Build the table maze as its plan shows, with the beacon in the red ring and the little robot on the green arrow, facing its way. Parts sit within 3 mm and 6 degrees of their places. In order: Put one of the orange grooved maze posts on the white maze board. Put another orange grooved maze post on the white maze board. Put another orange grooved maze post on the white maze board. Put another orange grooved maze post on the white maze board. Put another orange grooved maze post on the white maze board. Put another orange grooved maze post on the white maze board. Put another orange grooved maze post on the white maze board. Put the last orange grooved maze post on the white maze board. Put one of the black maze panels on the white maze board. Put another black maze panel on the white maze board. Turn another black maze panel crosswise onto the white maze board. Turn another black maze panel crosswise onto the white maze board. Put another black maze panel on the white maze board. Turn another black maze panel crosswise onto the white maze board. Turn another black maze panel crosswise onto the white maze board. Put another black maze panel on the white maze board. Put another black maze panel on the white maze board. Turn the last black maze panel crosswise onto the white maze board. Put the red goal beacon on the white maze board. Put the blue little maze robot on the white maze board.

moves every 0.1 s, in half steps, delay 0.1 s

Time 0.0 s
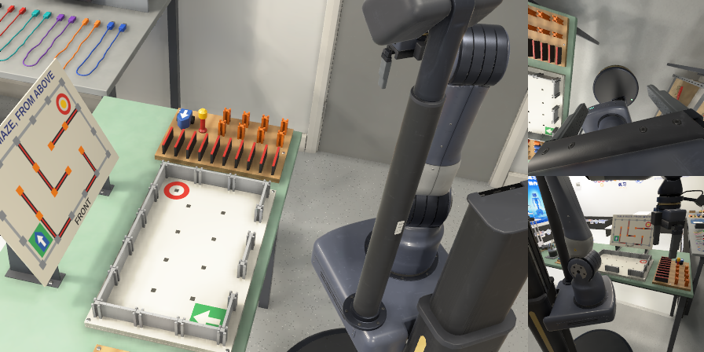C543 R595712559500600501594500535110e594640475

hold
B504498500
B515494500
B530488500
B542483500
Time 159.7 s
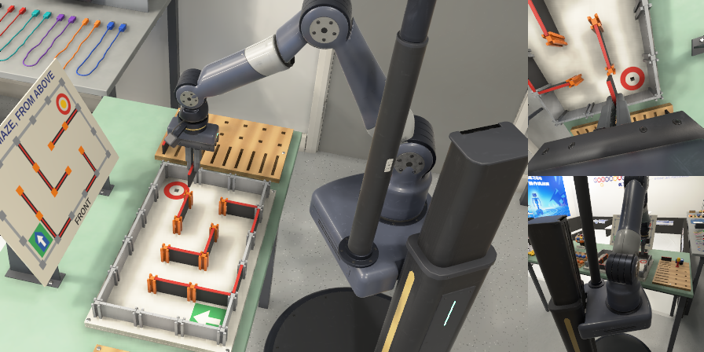C543 R475770539499600500402499521006e541658530

hold
hold
hold
R501500502
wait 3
R502506499
R502514499
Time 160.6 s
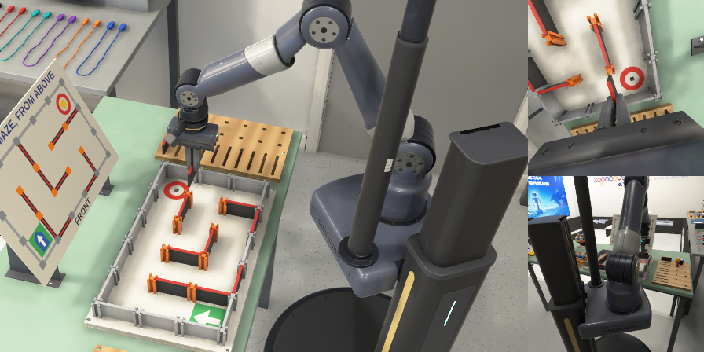C543 R474770539499600500402499521006e541658531

R502520499
R503522501
R503532501
R502544499
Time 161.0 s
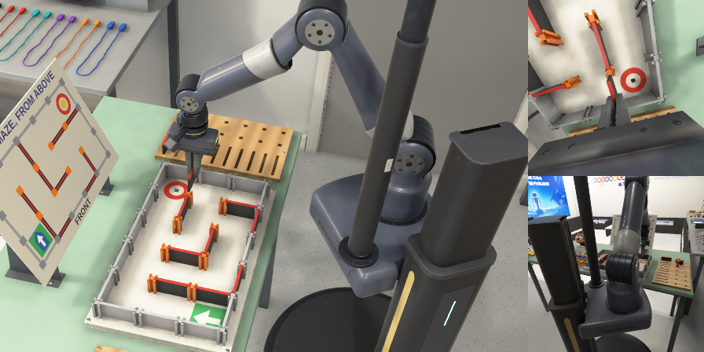C543 R474775539499600500402499521006e538661531

R502542499
R502534499
R503520501
R503512501
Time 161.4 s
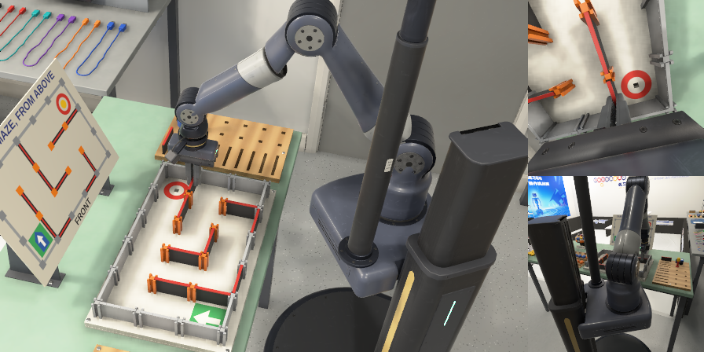C543 R474784539499600500402499521006e534665531

R503506501
hold
R502502499500500500500
hold
R502502499500500500515
hold
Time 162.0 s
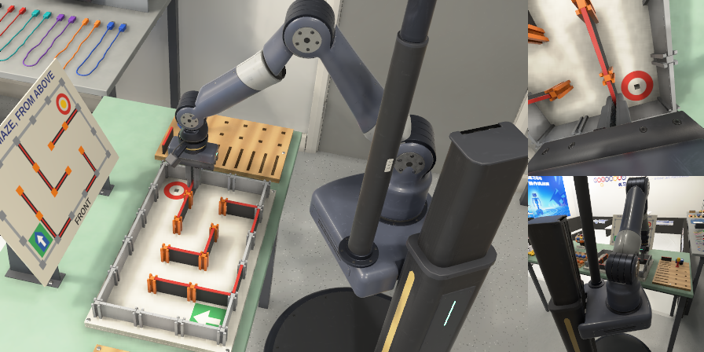C543 R474785539499600500402499521006e533665531

hold
hold
R503496501
R503484501
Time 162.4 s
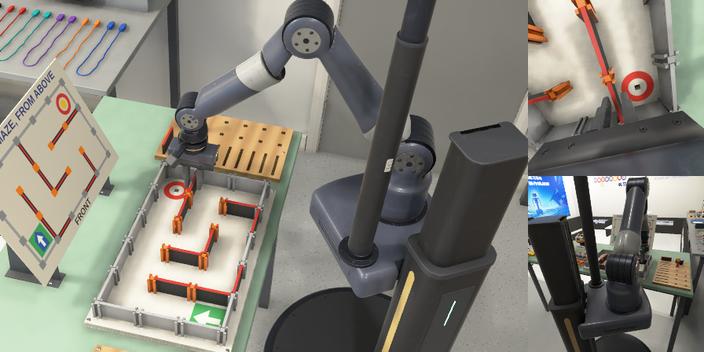C543 R474785539499600500402499521021e533665531

R501470502
R498456505
R494452514
R483462541
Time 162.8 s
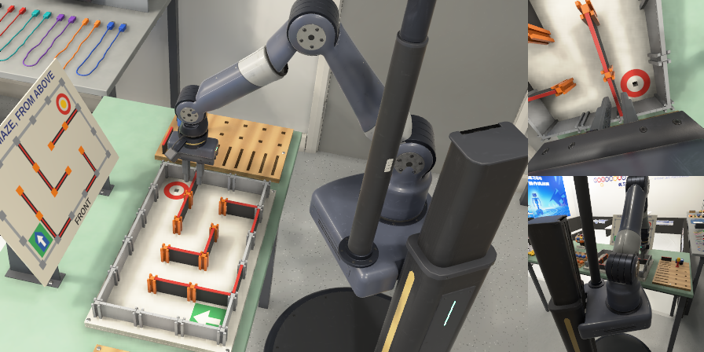C543 R474778540499600500402499521021e537662532

R471478569
R464492587
R462498592
R461500593
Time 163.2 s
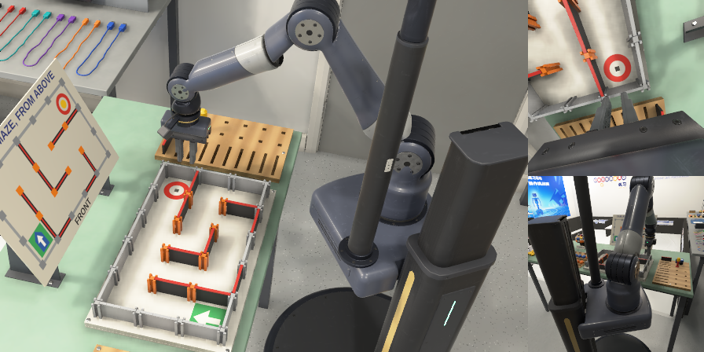C543 R468774553499600500402499521021e535664537

R461500593
R462500588
R465502584
R471512569
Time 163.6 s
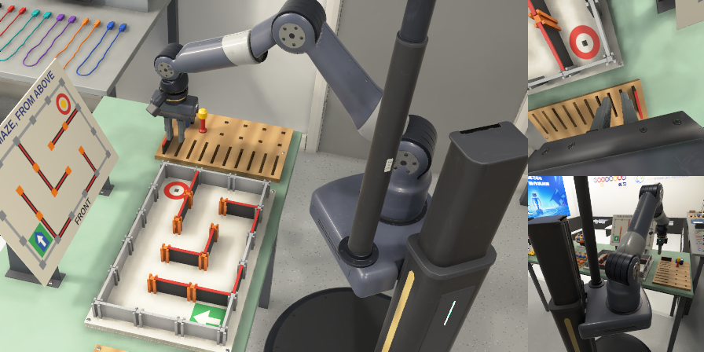C543 R458774575500600500402500520021e528676550

R479520554
R486524534
R493524517
R500514504
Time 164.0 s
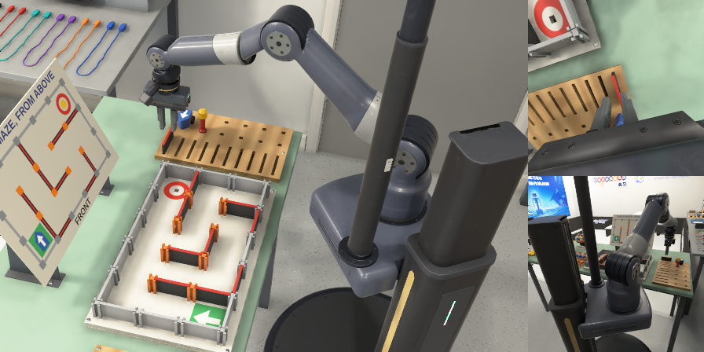C543 R454779585500600500402500520021e524684555

hold
R502498499
hold
R502502499
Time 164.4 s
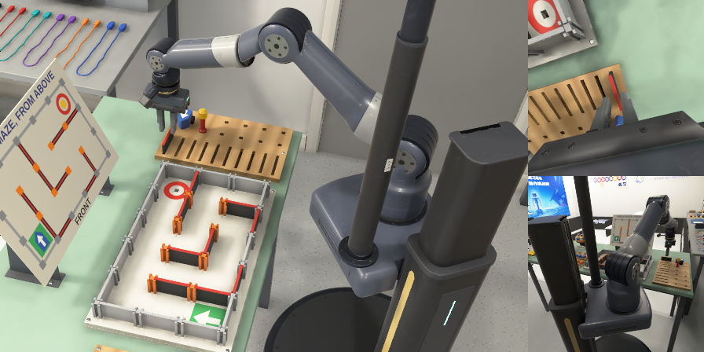C543 R454780586499600500402499521021e524684555

R501520497
R501536497
R501536497
R502524499
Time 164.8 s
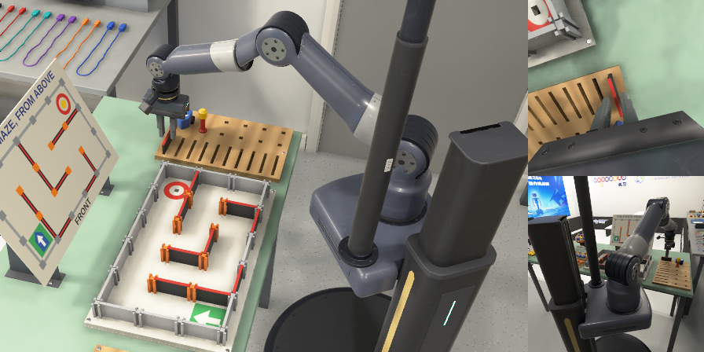C543 R453786586500600500402500521021e523687555

R504512498
hold
R502498499
R500498500500500500480
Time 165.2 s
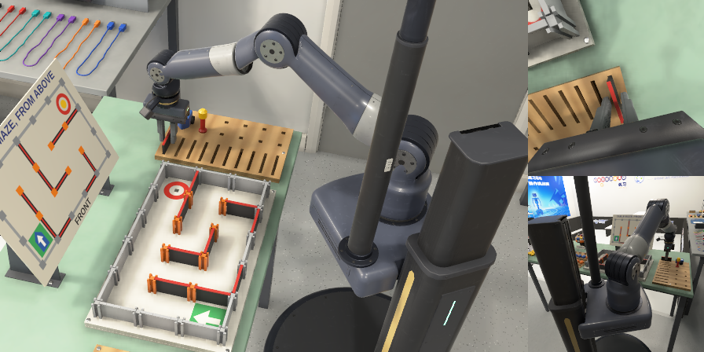C543 R454788585499600500402499521021e522688556

R502498499
hold
hold
hold
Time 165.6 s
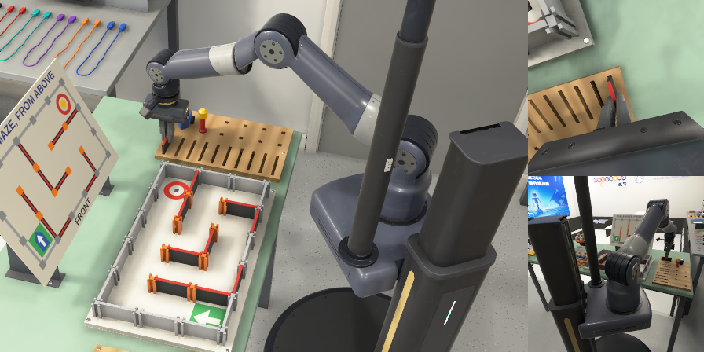C543 R453788585500600500402500521006e522688556

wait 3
R503478501
R502456499500502500500
R502436486500516500500
R502430470500528500500
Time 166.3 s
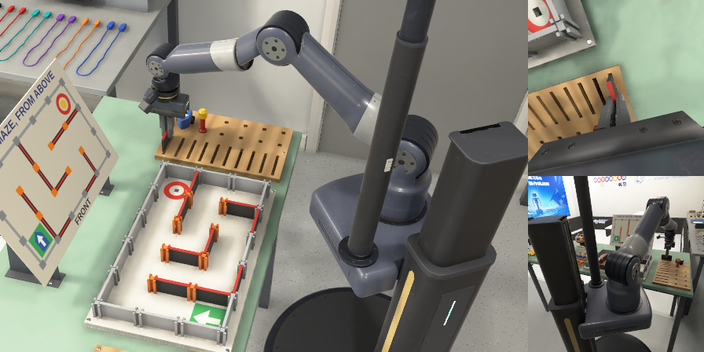C543 R453780584500600500403500525006e524684554

R502436452500534500500
R501448434500536500500
R500462423500536500500
R500474419500536500500
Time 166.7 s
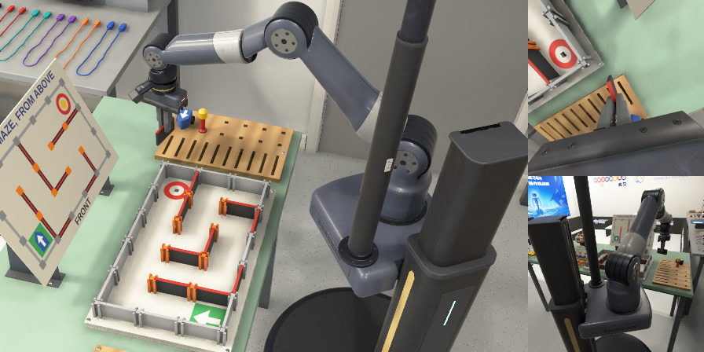C543 R453770573499600501412499547006e527677549

R501482416499536498500
R501488416497536499500
R501492416498536501500
R502496413500536500500
